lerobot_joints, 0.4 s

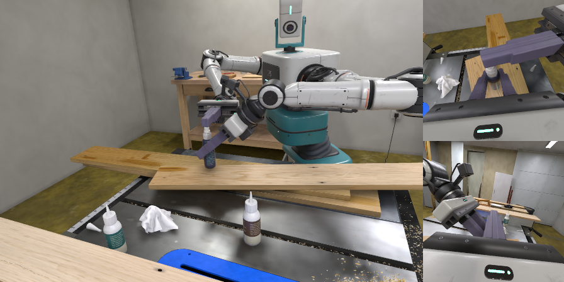R joints 103 -7 -111 94 -24 -36 -48, 436 334 194, 38 93 2, 93 -38 1, 0. L joints 67 103 -63 130 -80 41 -3, 449 328 105, 66 -38 -65, -50 -87 0, 33. Torso joints 325. Camera 491 1056 424, -8 -93 -37, -99 12 -8
{"right_j1.pos": 103.0, "right_j2.pos": -7.0, "right_j3.pos": -110.7, "right_j4.pos": 93.9, "right_j5.pos": -24.4, "right_j6.pos": -36.1, "right_j7.pos": -48.4, "right_grip.pos": 0, "left_j1.pos": 66.8, "left_j2.pos": 103.3, "left_j3.pos": -62.6, "left_j4.pos": 129.6, "left_j5.pos": -80.4, "left_j6.pos": 40.8, "left_j7.pos": -3.3, "left_grip.pos": 25, "t1.pos": 325.5}

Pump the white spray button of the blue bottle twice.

{"right_j1.pos": 100.1, "right_j2.pos": -7.4, "right_j3.pos": -111.8, "right_j4.pos": 93.2, "right_j5.pos": -26.6, "right_j6.pos": -36.5, "right_j7.pos": -48.5, "right_grip.pos": 0, "left_j1.pos": 67.1, "left_j2.pos": 103.7, "left_j3.pos": -62.7, "left_j4.pos": 129.4, "left_j5.pos": -78.9, "left_j6.pos": 40.5, "left_j7.pos": -5.0, "left_grip.pos": 18, "t1.pos": 325.5}
